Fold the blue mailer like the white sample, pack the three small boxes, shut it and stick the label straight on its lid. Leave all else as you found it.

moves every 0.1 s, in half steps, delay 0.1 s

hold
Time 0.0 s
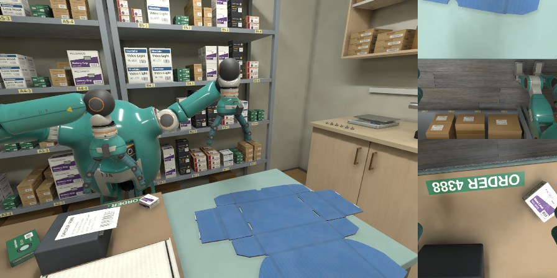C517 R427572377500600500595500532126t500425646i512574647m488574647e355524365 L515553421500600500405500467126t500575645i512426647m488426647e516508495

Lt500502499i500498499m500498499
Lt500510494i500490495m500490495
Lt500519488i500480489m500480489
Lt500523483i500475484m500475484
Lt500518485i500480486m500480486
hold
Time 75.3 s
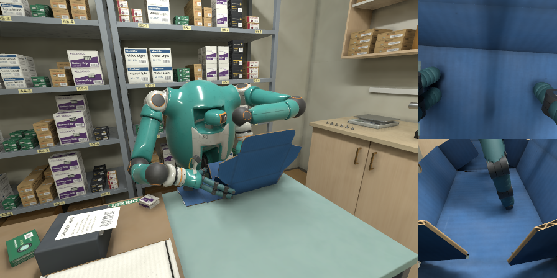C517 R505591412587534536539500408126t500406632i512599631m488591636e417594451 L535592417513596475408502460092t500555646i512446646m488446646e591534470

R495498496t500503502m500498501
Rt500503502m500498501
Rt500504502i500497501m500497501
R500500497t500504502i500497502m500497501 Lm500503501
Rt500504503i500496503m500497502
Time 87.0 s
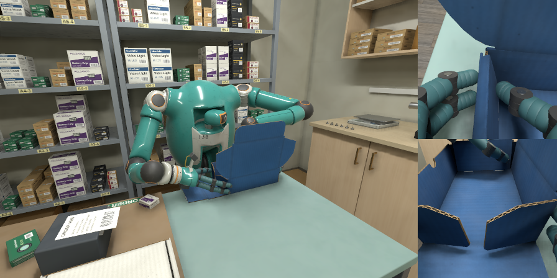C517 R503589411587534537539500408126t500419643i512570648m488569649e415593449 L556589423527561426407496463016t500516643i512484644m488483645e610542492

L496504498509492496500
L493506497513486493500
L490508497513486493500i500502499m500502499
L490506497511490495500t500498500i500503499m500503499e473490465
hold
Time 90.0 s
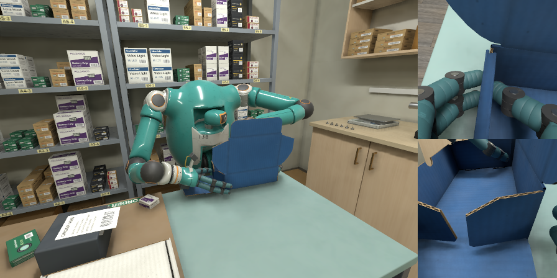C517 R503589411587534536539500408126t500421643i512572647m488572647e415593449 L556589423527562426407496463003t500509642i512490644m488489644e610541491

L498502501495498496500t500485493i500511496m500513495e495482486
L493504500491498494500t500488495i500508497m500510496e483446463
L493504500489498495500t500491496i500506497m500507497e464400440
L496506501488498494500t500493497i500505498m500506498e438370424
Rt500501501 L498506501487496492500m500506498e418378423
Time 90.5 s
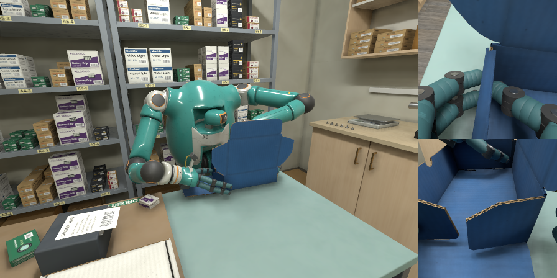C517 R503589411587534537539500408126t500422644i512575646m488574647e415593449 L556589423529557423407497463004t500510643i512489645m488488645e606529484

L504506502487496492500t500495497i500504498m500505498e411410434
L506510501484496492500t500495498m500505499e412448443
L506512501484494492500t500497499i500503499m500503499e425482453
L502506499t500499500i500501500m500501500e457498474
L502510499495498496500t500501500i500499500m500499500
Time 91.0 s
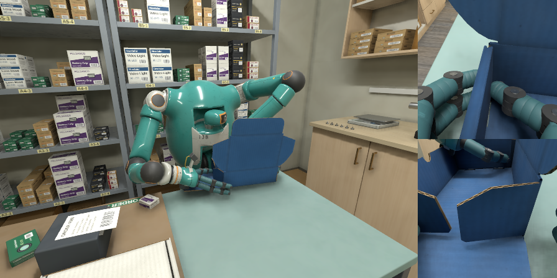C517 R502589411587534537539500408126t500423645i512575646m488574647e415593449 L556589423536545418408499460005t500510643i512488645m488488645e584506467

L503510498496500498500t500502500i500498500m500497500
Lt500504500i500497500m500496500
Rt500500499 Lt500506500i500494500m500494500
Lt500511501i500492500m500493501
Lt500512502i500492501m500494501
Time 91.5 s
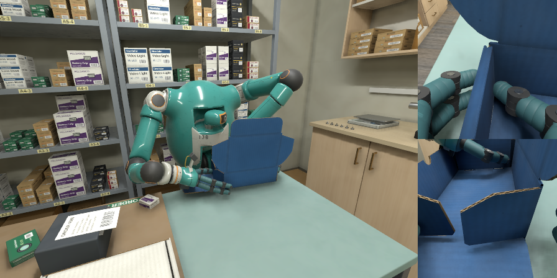C517 R502589411587534537539500408126t500423645i512575646m488574647e415593449 L556589423536545418409500459013t500515643i512485645m488484645e583506466

Lt500512502m500495501
Lt500507502m500497501
Rt500500501 Lt500500501
Lt500497500i500499500
L503506498501500502500
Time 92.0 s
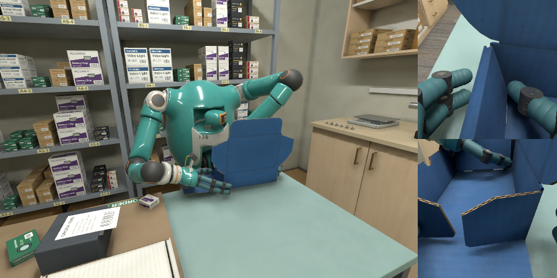C517 R502589411587534536539500408126t500422644i512575646m488574647e415593449 L556589423536545418409500459034t500528646i512477646m488477646e583506466

L505498497521500509500
L504488495532500514500
L499486498520502510500
Ri500501499m500501499 Lt500498499
L498502501
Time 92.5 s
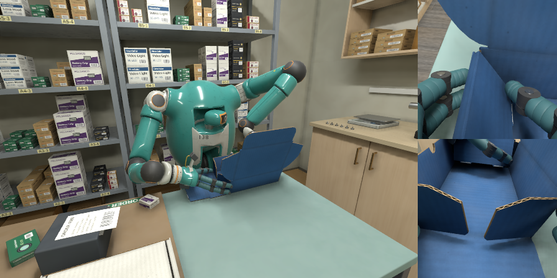C517 R503589411587534536539500408126t500423645i512575646m488574647e415593449 L557588422532560427409500459033t500526646i512476646m488476647e587497472

L500502500500500500500t500498500
Rt500496497i500505497m500505497 Lt500498500
Rt500488492i500513492m500514492 L500500500
Rt500480485i500522486m500522486
Rt500479483i500523485m500523485
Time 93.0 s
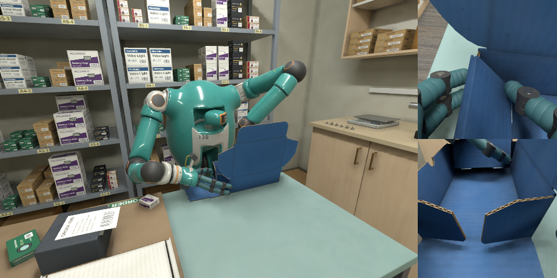C517 R503589411587534536539500408126t500419642i512580643m488579643e415593449 L556588423532560427409499460032t500525646i512476646m488476647e588497472

hold
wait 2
Li500501501
hold
Lt500498500m500502500
Li500501500
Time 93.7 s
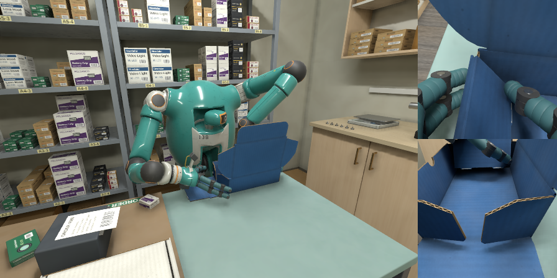C517 R503589411587534536539500408126t500398626i512602629m488602629e415593449 L556588423532560427409499460032t500525646i512476647m488476647e588497472

hold
Lt500498499i500501499
hold
Lm500502499
R498500501
R500500503
hold
R500500500
hold
R500500500
R506502505
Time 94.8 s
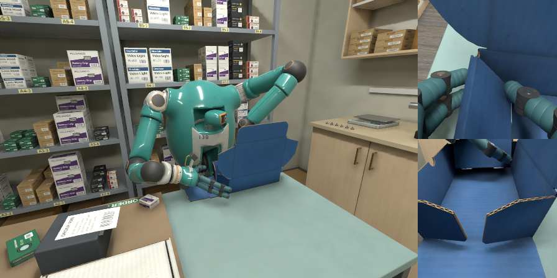C517 R503589411587534536539500408126t500398626i512602629m488602629e415593450 L556588423532560427409499460032t500525645i512476647m488476646e588497472

R518506512500502500500
R523510515500504500500 Lt500498500
R524512517500504500500 Li500501499
R524510517500504500500e514512517
R523510515500504500500e516512516
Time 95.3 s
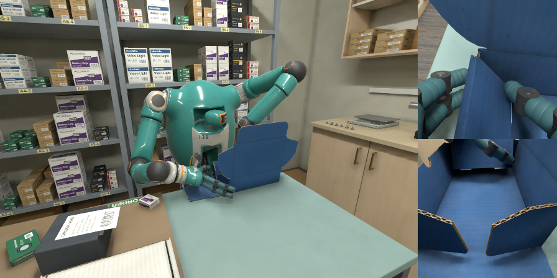C517 R507591414588534535537500407126t500398626i512602629m488602629e416595452 L556588423532560427409499460032t500525646i512476647m488476646e588497472

R515506511
R506504505
R503500500
Rt500501501i500498501m500498501 Li500501500m500502500
R500500500t500505505i500494504m500494504
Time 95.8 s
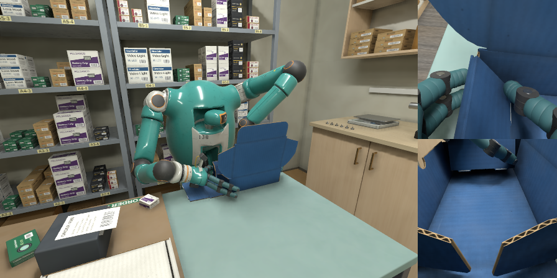C517 R511592416588534533535500406126t500398626i512602629m488602629e418597454 L556588423532560427409499460031t500525646i512476646m488476646e588497472

hold
Rt500505504i500494503m500494503
Rt500505505i500495503m500495503 Li500501500
Rt500504503i500498502m500498502
Rt500501501i500499501m500499501
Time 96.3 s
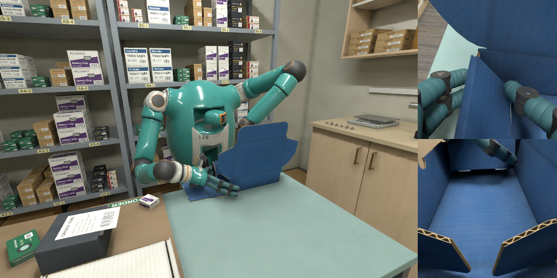C517 R511592416588534533535500406126t500405632i512593634m488594634e418597454 L556588423532560427409499460031t500525646i512476646m488476647e588497472

Rt500505503i500496502m500496502 Lt500499499
Rt500510506i500491504m500491504
Rt500516509i500488506m500488506
Rt500498499i500502499m500502499 Li500501501
R499498498t500494496i500506497 Lm500503499
R496496498t500491494i500507496 Lt500499500
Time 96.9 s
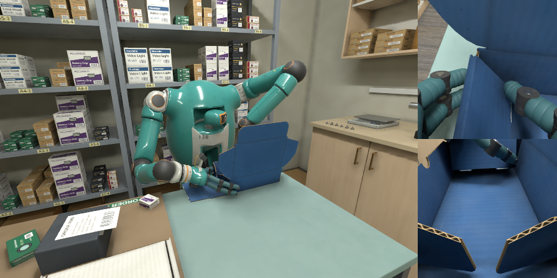C517 R510592417588534533536500407126t500414638i512586638m488585639e418596454 L557588423532560427409500459032t500525645i512476647m488476647e588497472

R493494497i500503498
R490494497t500499499 Li500502499
Rt500501501
R497498500
Rt500500501i500499501m500497502
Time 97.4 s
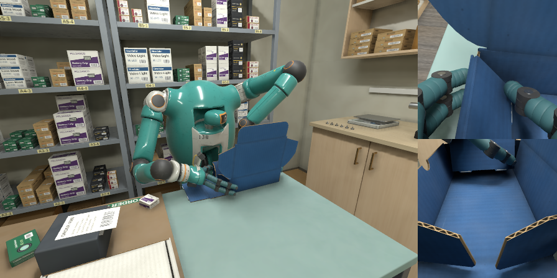C517 R509591416588534533535500406126t500406633i512592635m488591635e417596454 L556588423532560427409499460031t500525645i512477647m488476647e588497472

Rt500504503i500495503m500494504
Rt500505504i500494504m500494504 Lt500499500i500501499
Rt500506505i500495504m500495504
Rt500505504i500496503
Rt500504502i500498501m500497501
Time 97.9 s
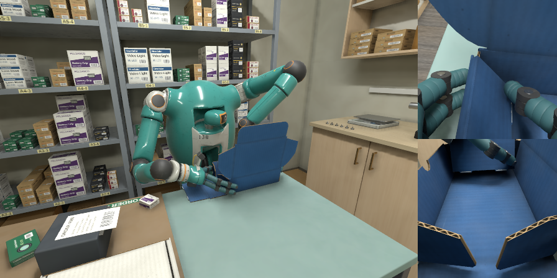C517 R509591416588534533535500406126t500412638i512587639m488586640e417596454 L556588423532560427409499460031t500525645i512477646m488476646e588497472

Ri500498501m500499500
R499500498t500502501i500498501 Li500501500
R496498498t500502501i500499500
R494496499t500507504i500495503m500495503
R494494499t500513506i500491505m500490505 Lt500498500i500501500
Rt500513506i500489505m500489505 Li500499500m500501500
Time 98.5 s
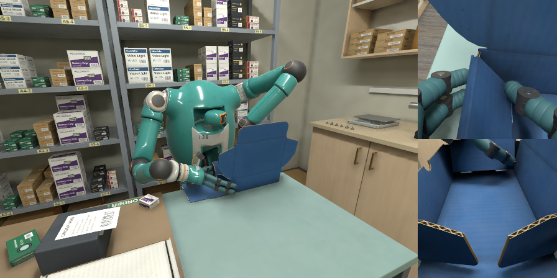C517 R508590416588534533535500406126t500415639i512585639m488583641e417596454 L556588423532560427409499460031t500525645i512477646m488477646e588497472

R497498500t500509504i500491504
Rt500504502i500493503
Ri500496502m500496502
Rt500509504i500492505m500490505
R500498500t500508504m500491504 Li500501500
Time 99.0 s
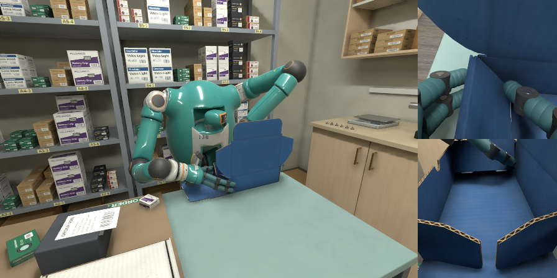C517 R507590416588534533535500406126t500423644i512577643m488575645e416596453 L556588423532560427409499460031t500524646i512476646m488477647e588497472

R498498501t500506503i500494503m500492503
R497496500t500504503i500497502m500494503 Lt500500501
R497496500t500504502i500498501m500495502
R497496500t500504502i500499501m500496502
Lt500500499m500501499
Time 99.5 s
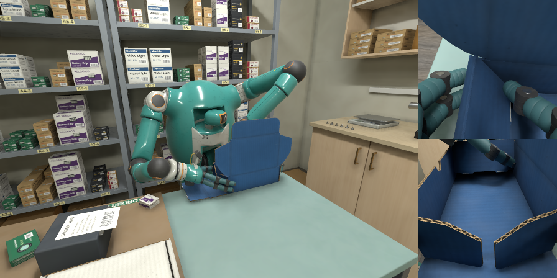C517 R507589415588534533535500406126t500422644i512576646m488574646e416596453 L556588423532560427409499460031t500524646i512476647m488476647e588497472

Rm500496502 Lt500500499
Rt500508503i500495502m500492503
Rt500519506i500487505m500483505
Rt500532507i500477506m500472506
Rt500538507i500472507m500466506
Lm500500501
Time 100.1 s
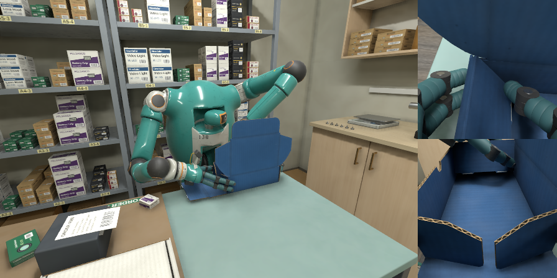C517 R506589415588534533535500406126t500425645i512575646m488574646e416595453 L556588423532560427409499460031t500525645i512476647m488477646e588497472

Rm500466506
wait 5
Ri500475506m500465506
hold
Lt500500499
hold
Ri500476506m500464506 Li500505500m500506500
R502500496 L504502499t500501501
R503500493 L508502497500502500500i500501500m500502500
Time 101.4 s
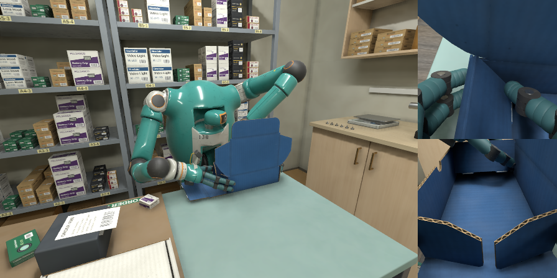C517 R506589415588534533535500406126t500425645i512573646m488573646e416595453 L557588423532560427409499460031t500526645i512477647m488478647e588497472

R504500492 L509502496t500487496i500508497m500509496
R503500490 L511502495503502500500t500474490i500516494m500516493
R503500490i500477506m500463506 L511502495503502500500t500473488i500518493m500517493
R503500490 L509502496t500481492i500514495m500514495e505492507
R503500490 L508502497500504500500t500488495i500512496m500513496
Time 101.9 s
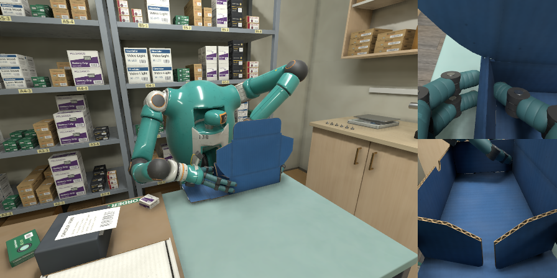C517 R507589413588534534536500407126t500425645i512573646m488572647e417595451 L559589421530561427408500461008t500513641i512487643m488487644e590497474

R503500490 L508500497t500485494i500513496m500514495
R503500490 L510502497501502502500t500482491i500515494m500516494
R501500492t500536507i500478506m500462506 L509502499501502502500t500478489i500516493m500516493
R500500493 L507502500501506504500
L506500501499508506500t500476487i500516493m500516493e531510522
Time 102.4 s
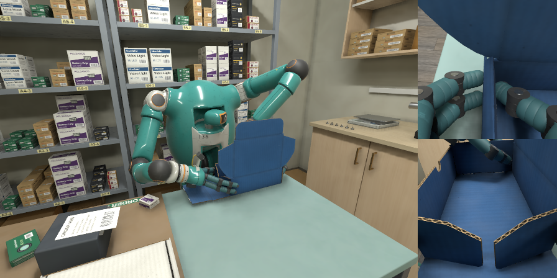C517 R508589411588534534537500407126t500425645i512573646m488572647e418593450 L561589420527562426407499464006t500514642i512490643m488490644e591496476

L506500501498506504500
L504500502
Ri500479505m500461506
hold
hold
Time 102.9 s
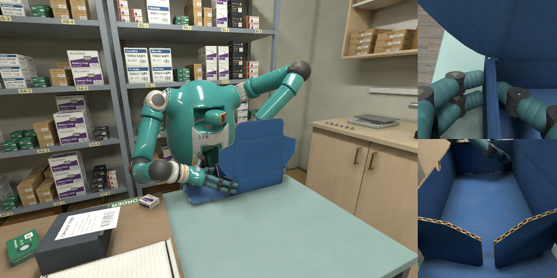C517 R509589411588534534537500407126t500425645i512573646m488572647e418593450 L561589420523562425405496468006t500514643i512491643m488491644e596497479

Lt500478488i500513494m500514494
Rt500536507i500481505m500461506 Lt500490496i500506498m500506498
Lt500501500i500499500m500499500
Lt500502500i500498500m500498500
Lt500502500i500497500m500497500
Lt500500499i500498500
Ri500482505m500460506
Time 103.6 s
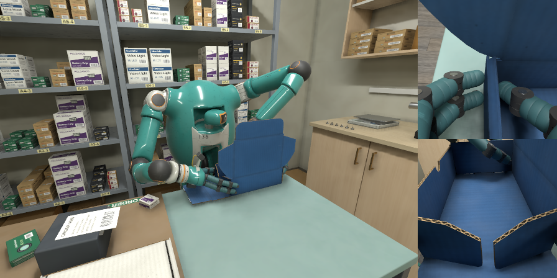C517 R508589411588534534536500407126t500424645i512572646m488572647e418593450 L561589420523562425405496468012t500518644i512489644m488489644e596497479

Lt500498499
Lt500497499
L497502502505494497500
L492506503511488495500t500496499
L487506502513484493500
Ri500483505m500459506 L487506502511484492500t500496499
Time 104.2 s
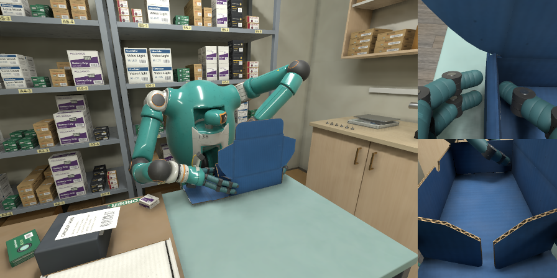C517 R508589411588534534536500407126t500424645i512572646m488572647e418593450 L561589421528564428407499464014t500519643i512488644m488488644e593497477

L491504501508488494500
Lt500497499
L498500501
Lt500502501i500496502m500497502
Rt500536507i500484505m500458506 Lt500494499i500503500m500504499
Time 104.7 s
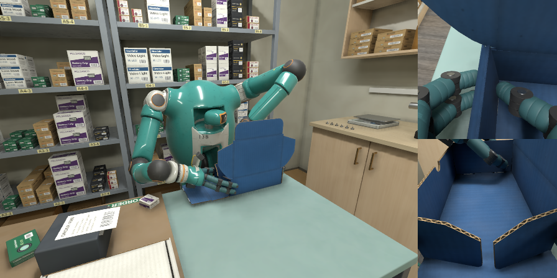C517 R508589411588534534536500407126t500424645i512572646m488572647e418593450 L559590421536567435411505456013t500517643i512486644m488486645e587496473

Lt500485494i500511496m500512495
Lt500478490i500517493m500518492
hold
Rm500457505 Lt500484493i500514495m500515495
Lt500482491i500515494m500516494
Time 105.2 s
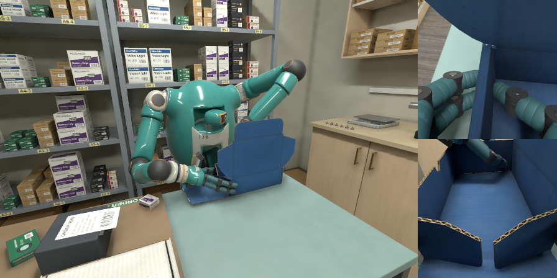C517 R508589411588534534536500407126t500424645i512573646m488572647e418593450 L559590421536567435410505456006t500512642i512489644m488489644e587496473

L500498500498504501500t500485493i500513495m500514495
L503496500496508505500
L504496502495510506500t500484492m500514494
Ri500485504m500456505 L505498504493510507500t500485493i500511496m500512495
L505496504493510507500
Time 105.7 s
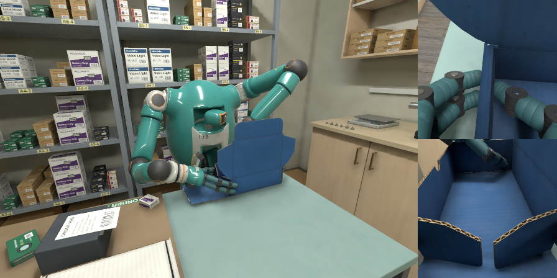C517 R508589411588534533536500407126t500424645i512573646m488572647e418593450 L559590421531566432408502460006t500513643i512490644m488490645e590496475

L505496504493510507500
L504498502494502502500t500480490i500513495m500515494
L501500502495492493500t500477487i500515493m500516493e482502481
L499498498495494493500t500474485i500516492m500518492
L500498500496504501500i500516492
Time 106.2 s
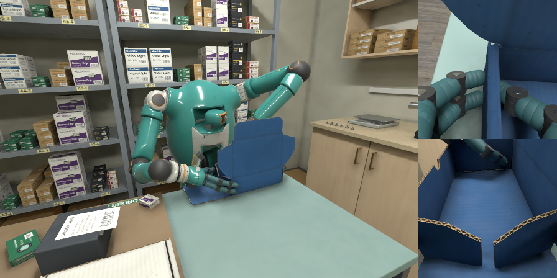C517 R509589411588534534536500407126t500424645i512573646m488572647e418594450 L560589422527563427407498463005t500513644i512491644m488491644e593497477

L503498500498506504500t500474485i500517492m500518492
hold
hold
hold
Ri500486504m500455505 L500502503490498497500t500476487i500515494m500516494
